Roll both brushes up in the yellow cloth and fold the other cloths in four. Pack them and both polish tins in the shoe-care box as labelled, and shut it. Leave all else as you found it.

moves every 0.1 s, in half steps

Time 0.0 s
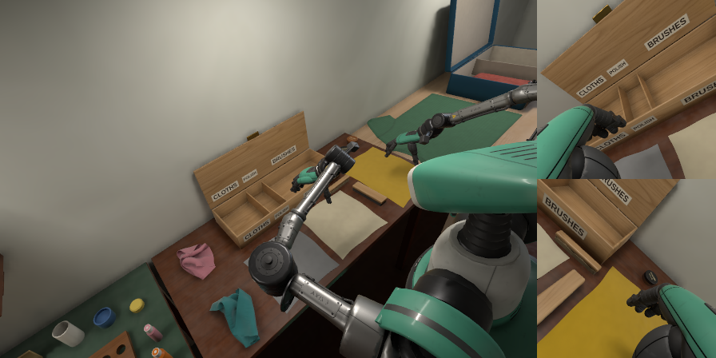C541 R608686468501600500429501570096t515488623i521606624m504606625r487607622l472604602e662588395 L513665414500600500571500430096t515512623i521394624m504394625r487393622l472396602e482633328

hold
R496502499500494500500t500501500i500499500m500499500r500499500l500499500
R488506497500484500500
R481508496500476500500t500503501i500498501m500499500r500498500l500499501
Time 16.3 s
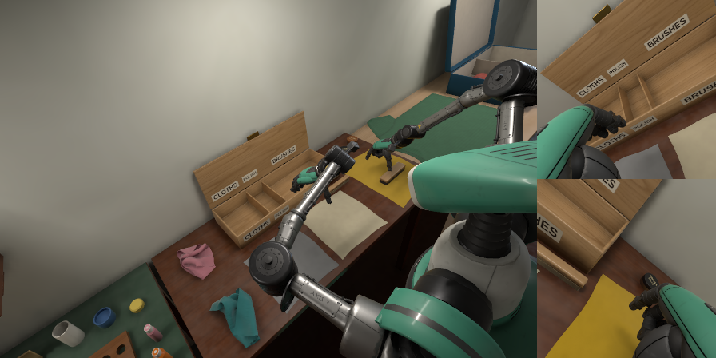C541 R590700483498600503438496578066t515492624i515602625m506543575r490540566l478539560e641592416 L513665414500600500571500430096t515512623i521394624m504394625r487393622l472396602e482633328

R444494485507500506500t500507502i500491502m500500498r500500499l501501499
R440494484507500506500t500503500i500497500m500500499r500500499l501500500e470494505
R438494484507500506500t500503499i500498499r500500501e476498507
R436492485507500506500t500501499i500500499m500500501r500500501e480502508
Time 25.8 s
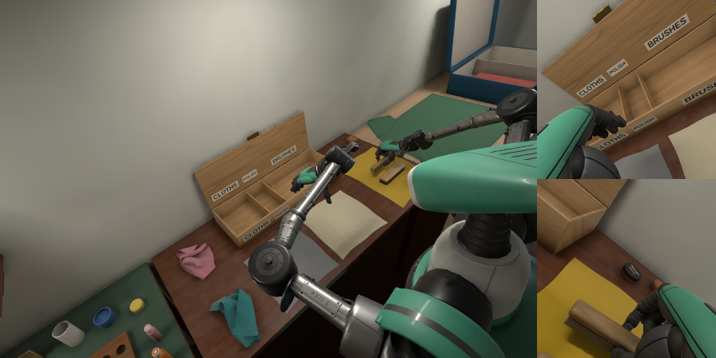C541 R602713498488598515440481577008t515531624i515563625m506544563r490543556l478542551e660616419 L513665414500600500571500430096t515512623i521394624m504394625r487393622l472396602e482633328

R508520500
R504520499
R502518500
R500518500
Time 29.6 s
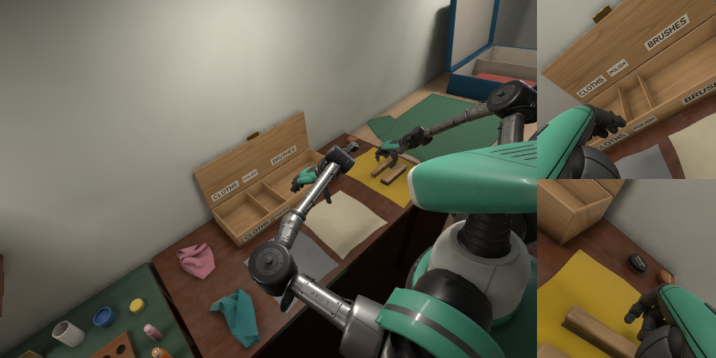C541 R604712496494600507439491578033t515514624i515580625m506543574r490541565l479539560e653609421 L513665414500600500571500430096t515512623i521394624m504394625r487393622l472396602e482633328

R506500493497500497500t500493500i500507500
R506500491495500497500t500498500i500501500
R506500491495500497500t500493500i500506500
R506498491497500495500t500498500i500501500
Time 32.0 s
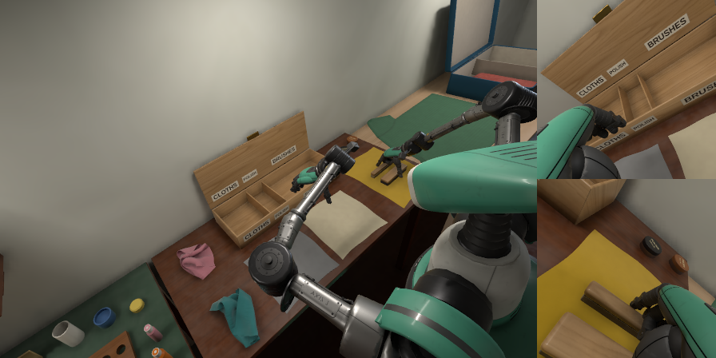C541 R608720491500600500438500579071t515488623i515604624m506543574r490540566l479539560e651610423 L513665414500600500571500430096t515512623i521394624m504394625r487393622l472396602e482633328

R500502498t500502501i500498501r499500500l501500500
Rt500503501i500498501r499500500
Rt500505502i500494502m500500499r500500499l500500499
R502502498t500506502m500500497r501500497l500500497
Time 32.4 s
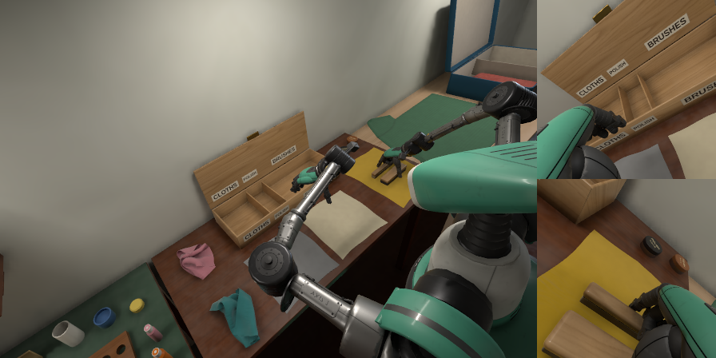C541 R608720491500600500438500579064t515492624i515599626m506543573r490540565l479539559e651610423 L513665414500600500571500430096t515512623i521394624m504394625r487393622l472396602e482633328

R503500497t500509502i500491502
R503500497m500500497r500500497l501501497
R503500497t500504501i500499500m500500497r500500497l501501497
R503500495m500500497
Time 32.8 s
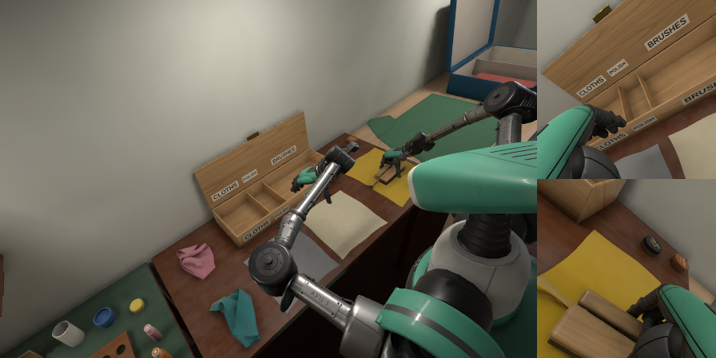C541 R609720491500600500438500579053t515498626i515589628m506543570r490540562l479540556e652610422 L513665414500600500571500430096t515512623i521394624m504394625r487393622l472396602e482633328

R503500495m500500497r500501498l500501498
R505500495t500501500i500502499m500500497r500501498
R505500495t500502501i500501500l500501498
R504500493t500501500i500502499m500501498r499501498
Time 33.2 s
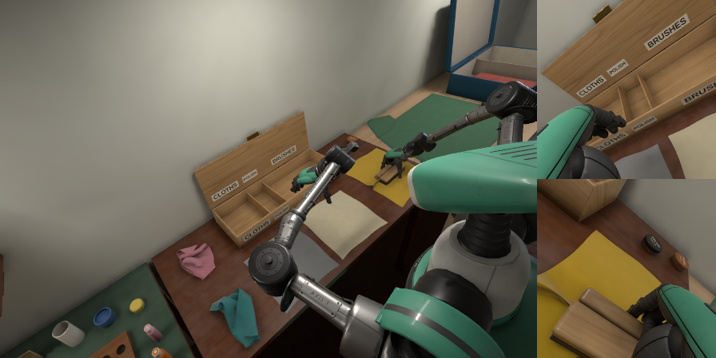C541 R610720490500600500438500579051t515500626i515589628m506543566r490541559l479541553e653610422 L513665414500600500571500430096t515512623i521394624m504394625r487393622l472396602e482633328

R504498493t500503501i501500500m500501498r499501498l500501498
R503498495t500499500i500502500m500501498r500501498
R505498497t500502500i500501500m500501498r500501498
R503500495t500499500i500504499l500500499
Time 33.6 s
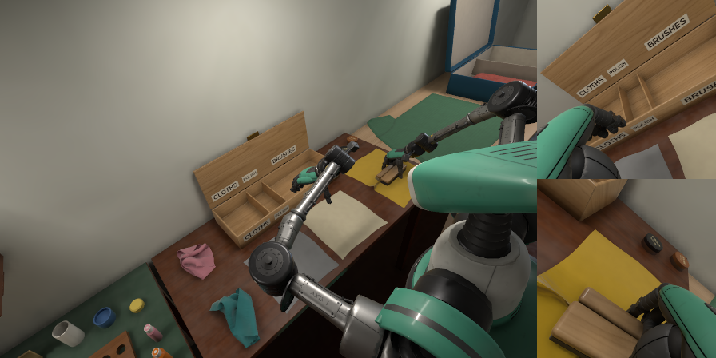C541 R610720489500600500438500579050t515501626i515589628m506545564r490542557l478542552e654610421 L513665414500600500571500430096t515512623i521394624m504394625r487393622l472396602e482633328

R503500495t500502500i500500499
Rt500502500i500498500r500501499
hold
hold
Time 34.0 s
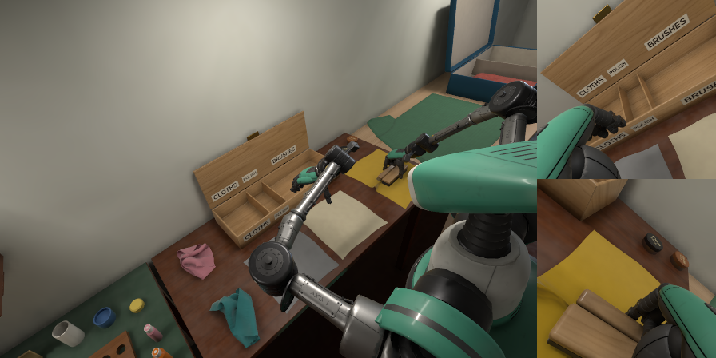C541 R611720488500600500438500579047t515503626i515584629m506545563r490543556l478542551e654610421 L513665414500600500571500430096t515512623i521394624m504394625r487393622l472396602e482633328

Rt500501500
hold
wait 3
Rt500502500i500502499
hold
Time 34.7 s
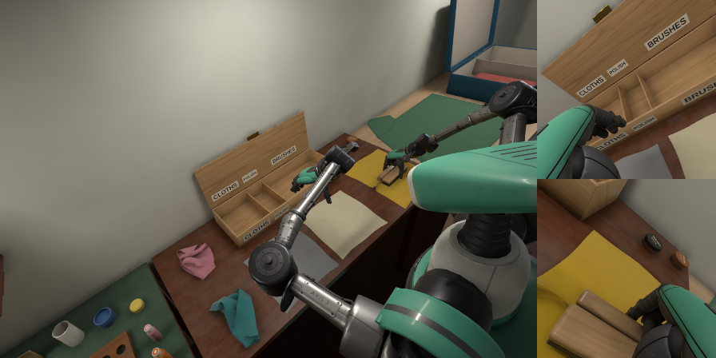C541 R611720488500600500438500579046t515504626i515584629m506545563r490543556l478542551e654610421 L513665414500600500571500430096t515512623i521394624m504394625r487393622l472396602e482633328

hold
hold
Rt500498500i500507499m500500499
Rt500501501i500504499
Ri500502499
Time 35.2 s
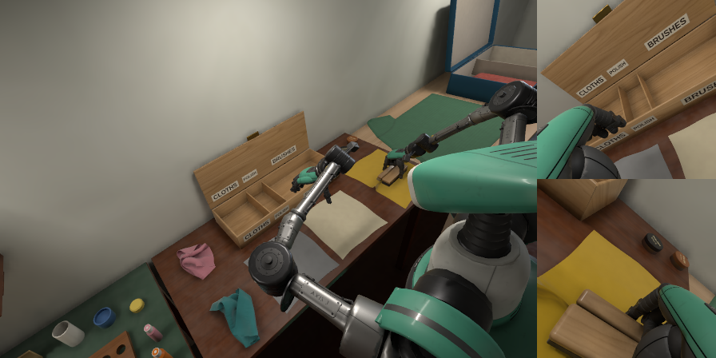C541 R611720488500600500438500579048t515502626i516586628m506545563r490543556l478542551e654610421 L513665414500600500571500430096t515512623i521394624m504394625r487393622l472396602e482633328

hold
Rt500503500
hold
hold
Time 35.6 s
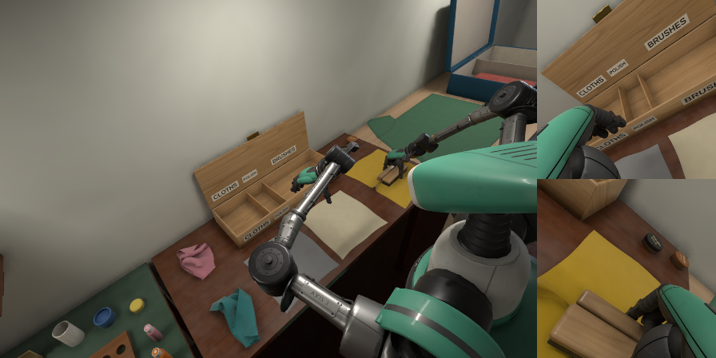C541 R611720488500600500438500579046t515503627i516584629m506545562r490543556l478542551e654610421 L513665414500600500571500430096t515512623i521394624m504394625r487393622l472396602e482633328

hold
hold
hold
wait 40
Rt500498500i499507499
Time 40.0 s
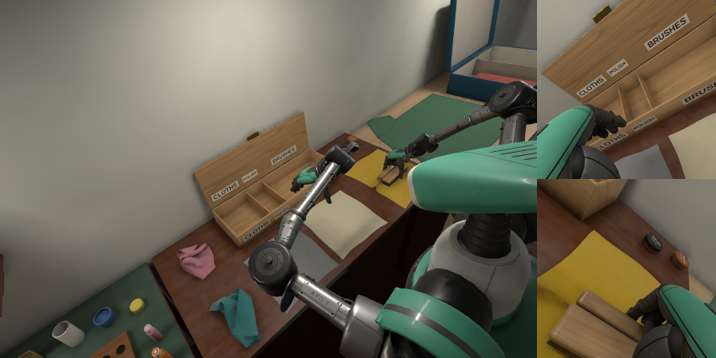C541 R611720488500600500438500579046t515504626i516584629m506545562r490543556l478542551e654610421 L513665414500600500571500430096t515512623i521394624m504394625r487393622l472396602e482633328

Rt501501500i500504499
Rt500501500i500502499
Rt500502500
Ri500501499
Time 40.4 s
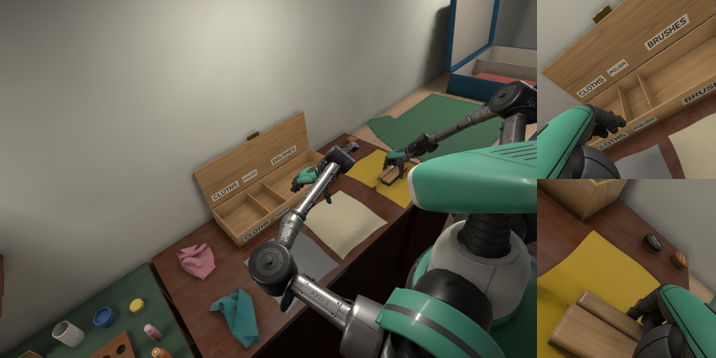C541 R611720488500600500438500579046t515503626i515584629m506545562r490543556l478542551e654610421 L513665414500600500571500430096t515512623i521394624m504394625r487393622l472396602e482633328

Rt500502500
Ri500503499
Rt500502501
hold
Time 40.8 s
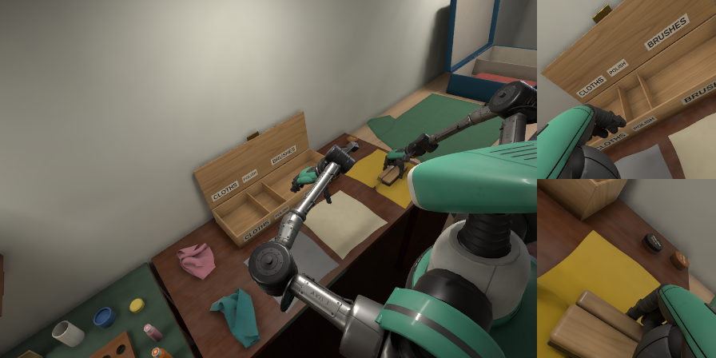C541 R611720488500600500438500579046t515503626i516584629m506545562r490543556l478542551e654610421 L513665414500600500571500430096t515512623i521394624m504394625r487393622l472396602e482633328

hold
hold
hold
Rt501503500
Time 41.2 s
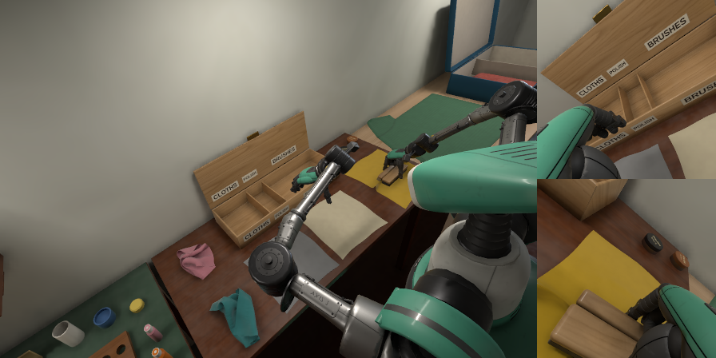C541 R611720488500600500438500579047t515503627i516584629m506545562r490543556l478542551e654610421 L513665414500600500571500430096t515512623i521394624m504394625r487393622l472396602e482633328

hold
hold
hold
hold
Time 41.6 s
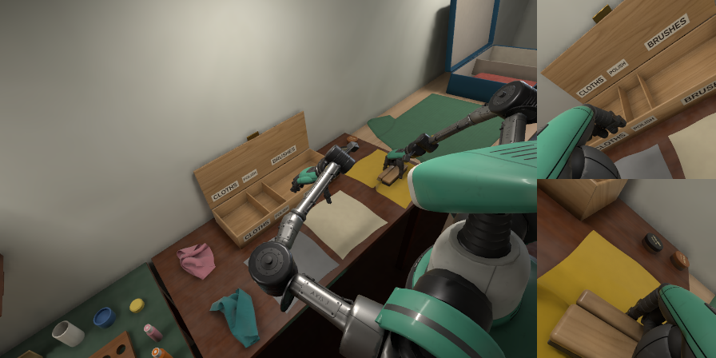C541 R611720488500600500438500579045t516504627i516584629m506545562r490543556l478542551e654610421 L513665414500600500571500430096t515512623i521394624m504394625r487393622l472396602e482633328

hold
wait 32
Rt500497500i500507499
Rt500501500i500504499
Ri500502499
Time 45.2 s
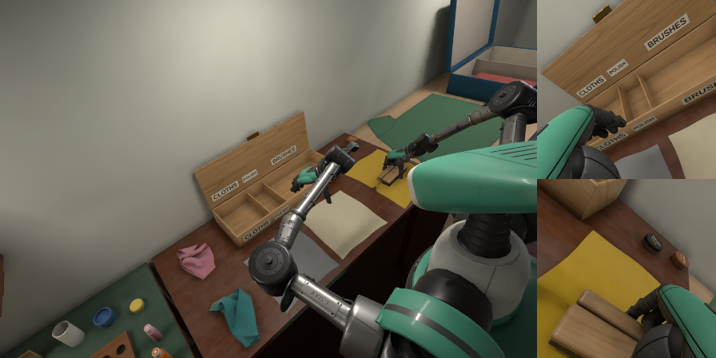C541 R611720488500600500438500579048t516502627i516586628m506545562r490543556l478542551e654610421 L513665414500600500571500430096t515512623i521394624m504394625r487393622l472396602e482633328

Ri500500499
hold
hold
hold
Rt500502501
